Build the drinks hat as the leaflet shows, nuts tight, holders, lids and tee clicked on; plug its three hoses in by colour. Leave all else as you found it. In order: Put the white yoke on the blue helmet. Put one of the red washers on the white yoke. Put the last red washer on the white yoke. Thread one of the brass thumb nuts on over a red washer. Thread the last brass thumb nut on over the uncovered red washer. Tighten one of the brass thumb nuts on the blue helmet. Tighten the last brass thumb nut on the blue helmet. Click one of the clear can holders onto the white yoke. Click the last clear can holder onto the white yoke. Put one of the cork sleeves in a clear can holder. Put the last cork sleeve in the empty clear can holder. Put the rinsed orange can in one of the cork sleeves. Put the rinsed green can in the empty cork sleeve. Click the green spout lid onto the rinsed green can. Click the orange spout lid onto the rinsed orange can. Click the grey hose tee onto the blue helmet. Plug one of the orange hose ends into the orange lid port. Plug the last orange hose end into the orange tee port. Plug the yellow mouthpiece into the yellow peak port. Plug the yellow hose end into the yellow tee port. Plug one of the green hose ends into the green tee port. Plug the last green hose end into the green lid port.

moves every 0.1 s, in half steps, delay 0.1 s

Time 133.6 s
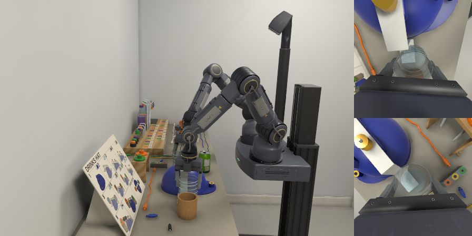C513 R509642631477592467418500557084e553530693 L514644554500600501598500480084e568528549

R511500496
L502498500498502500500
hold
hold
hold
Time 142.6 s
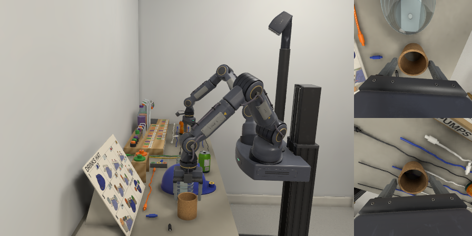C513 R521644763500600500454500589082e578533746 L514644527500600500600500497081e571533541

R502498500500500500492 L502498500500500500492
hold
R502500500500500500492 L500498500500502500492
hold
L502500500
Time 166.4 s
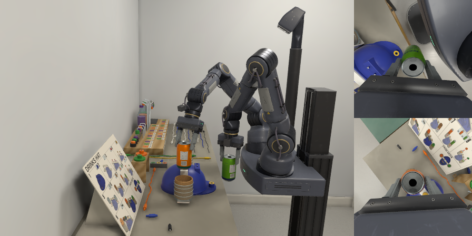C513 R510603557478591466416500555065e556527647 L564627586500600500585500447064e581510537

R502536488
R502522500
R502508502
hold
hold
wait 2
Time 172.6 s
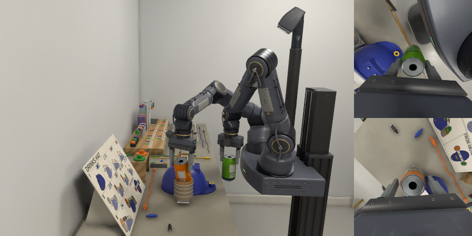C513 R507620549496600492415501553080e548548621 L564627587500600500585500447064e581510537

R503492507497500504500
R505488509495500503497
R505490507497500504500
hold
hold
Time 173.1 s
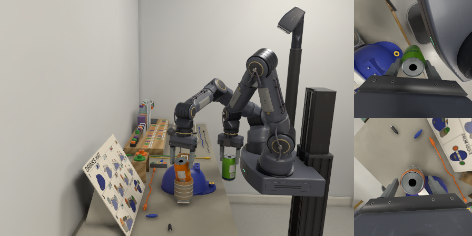C513 R508619550494599490415500553080e549546623 L564627587500600500585500447064e581510537

R502498502500500500497
hold
R502498502500500500497
hold
R502498500500500500497
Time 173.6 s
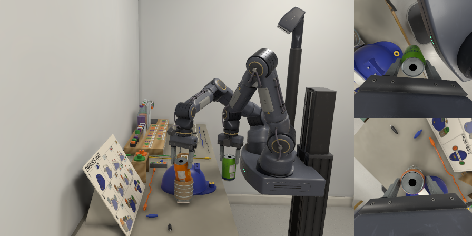C513 R508619550494599490415500553071e549546623 L564627587500600500585500447064e581510537

hold
R504498503498500500497
hold
R502498502500500500497
hold
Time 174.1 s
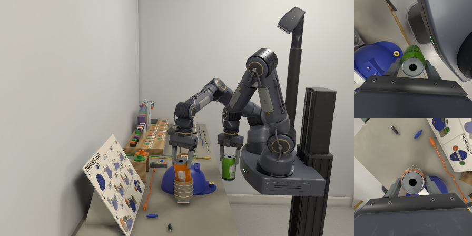C513 R508619550494599490415501553065e549546624 L564627587500600500585500447064e581510537

hold
hold
R505496507489500508500
R508492511479500515500
R512490516475500516500
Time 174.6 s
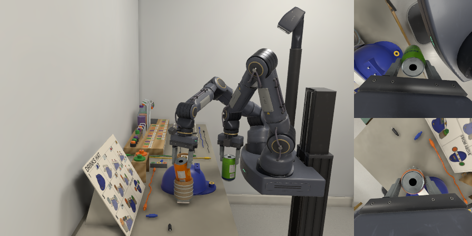C513 R508618551491599486415500553063e549544625 L564627587500600501585500447064e581510537

R514492516473500516500
R512496514475500514500
R512500514482500513500
R509502509489500506500
hold
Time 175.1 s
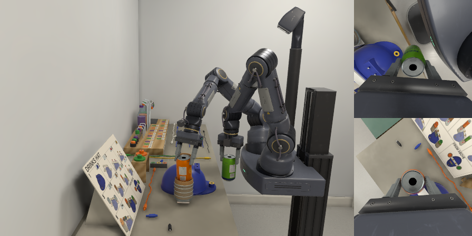C513 R510616554478591466415499553063e551534640 L564627587500600500585500447064e581510537

hold
hold
R502500502500500500500
R502496500e495504505
R500494500500500500500
R498494498
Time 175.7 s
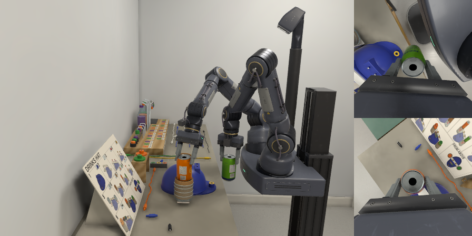C513 R510616554478591464415500553063e552533642 L564627587500600500585500447064e581510537

R498498498
R500502498
R502506500
R502508500
R504510503498500502500
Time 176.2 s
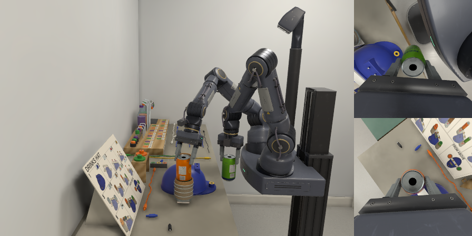C513 R510616553478591465415500553063e551534642 L564627587500600500585500447064e581510537

R505508505493500503500
R505508507491500507500
R505508507491500507500
R505506505493500505500
hold
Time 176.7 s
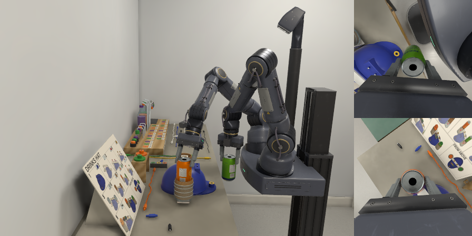C513 R511619554475588460415500553063e551533643 L564627587500600500585500447064e581510537

hold
R502512500
R502528500
R502538500
R502538500
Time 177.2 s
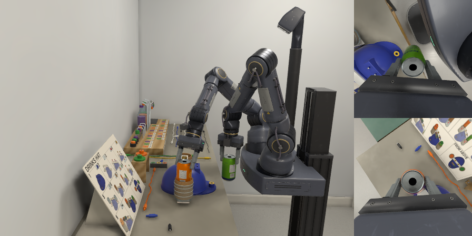C513 R511622554474587459415500553063e551533643 L564627587500600500585500447064e581510537

R504536501
R502532502
R502528502
R502520502
R502510500
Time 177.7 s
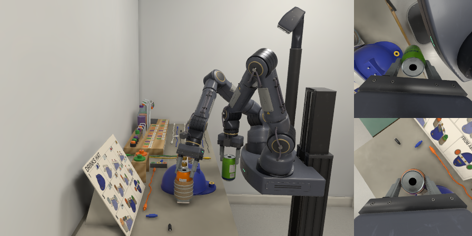C513 R511632554474587459415500553063e549536639 L564627587500600500585500447064e581510537

hold
hold
R502500502500500500515
hold
hold
hold
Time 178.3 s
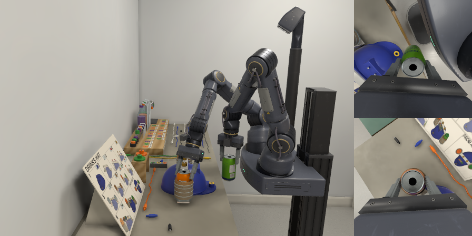C513 R510633554474587458415500553063e549537639 L564627587500600500585500447064e581510537

hold
hold
R502484500
R502460500
R502440502
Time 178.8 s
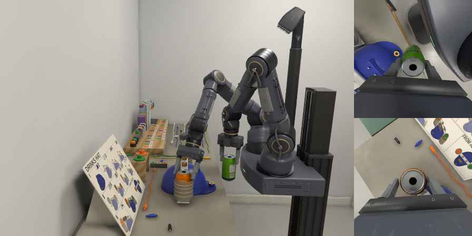C513 R511631554474587459415500553078e549537639 L564627587500600500585500447064e581510537

R501436506
R497446516
R492462527
R486478548
R481490570e496500562
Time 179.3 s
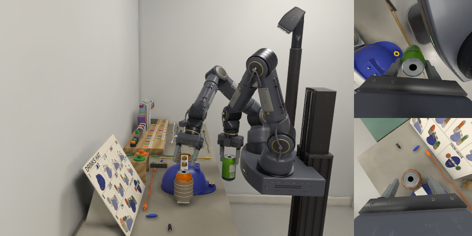C513 R509618558474587459415500553078e552531646 L564627587500600500585500447064e581510537

R482496588
R492500598
R511500607
R531500612
R549498609 L497486506
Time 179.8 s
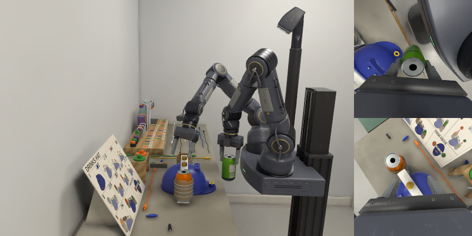C513 R507618583474587458415500553078e555529665 L564627587500600500585500447064e581510537

R564498607 L485466516500498500500
R575500599 L469442529500496500500
R583500592 L453424539500496500500
R589500587 L439414551500494500500
R597500580 L429418562500492500500
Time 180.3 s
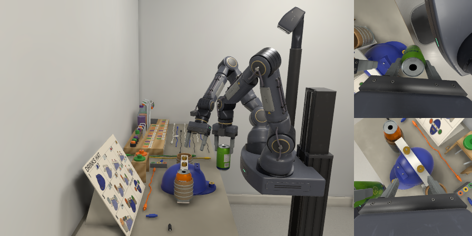C513 R525618610474587458415500553078e572520685 L556613593500600501586500449064e584509536

R596500570 L422434569500492500500
R597500566 L413448575500492502500
R584500556 L409468577500492502500
R562498540 L409484579500492500500
R539498522 L407498578500490500500
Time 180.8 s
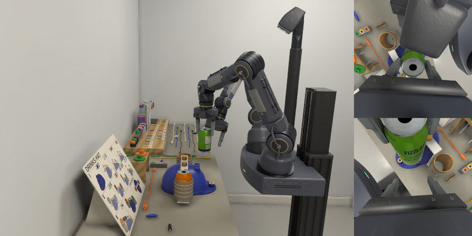C513 R548618627473587459415500553078e599513694 L534600612500600500590500456064e571513546

R517500509 L407510576500490502500
L421520564500492502500
L442530549
L465534531502496502500
L484538514
